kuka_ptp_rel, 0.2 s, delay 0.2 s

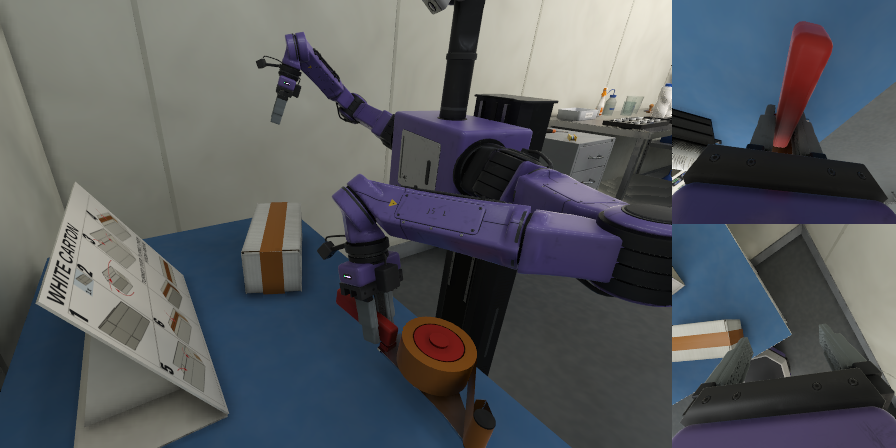R joints 122 80 97 113 -30 -137 -89, 436 -379 322, 34 -3 -94, -9 -100 0, 94. L joints 113 83 66 134 -48 -130 -147, 350 352 81, -10 29 -95, -90 -44 -4, 26. Torso joints 648. Base. Camera 531 757 473, -23 -88 -42, -97 24 1

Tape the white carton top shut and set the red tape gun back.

R: PTP_REL {A1 0.48, A2 -0.51, A3 0.00, A4 -0.58, A5 0.81, A6 -0.86, A7 0.61}
R: GRIP(94.0)
L: PTP_REL {A1 -2.66, A2 -0.38, A3 0.98, A4 -0.71, A5 -1.93, A6 1.45, A7 -0.84}
L: GRIP(0.0)
SET_torso({t1 -4.0})
